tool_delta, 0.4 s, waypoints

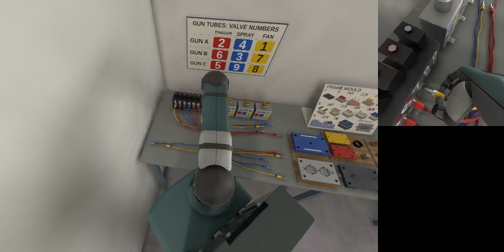R 89 911 746, -53 73 43, 74 65 -18, 1, tips 18 34 106, 20 56 108, 7 45 63. Base. Head -37 55. Camera 953, 0 82 57, 100 0 0

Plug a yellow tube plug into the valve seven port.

R506500502500500500499t504514492i502486491m500500500 B500500500
